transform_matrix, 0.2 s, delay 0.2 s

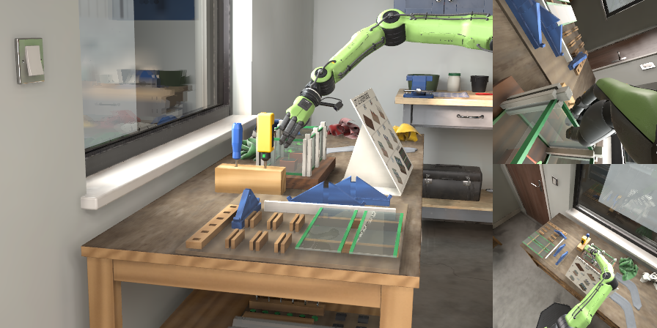R 464 -681 133, 20 -49 -85, 94 34 3, 1, tips 15 38 124, 24 54 125, 7 54 126, -10 38 62. Base. Camera 2144 338 451, -81 -56 -19, -57 82 0
matrix: -0.277 0.939 0.204 0.464 0.804 0.343 -0.486 -0.681 -0.526 0.029 -0.850 0.133; gripper: 0.001; thumb: 0.015 0.038 0.124; index: 0.024 0.054 0.125; middle: 0.007 0.054 0.126; ring: -0.010 0.038 0.062
base: 0.000 0.000 0.000

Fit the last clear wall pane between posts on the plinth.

matrix: -0.278 0.939 0.204 0.464 0.804 0.344 -0.485 -0.680 -0.525 0.029 -0.851 0.132; gripper: 0.013; thumb: 0.015 0.032 0.124; index: 0.024 0.061 0.125; middle: 0.006 0.062 0.126; ring: -0.010 0.039 0.062
base: 0.000 0.000 0.001
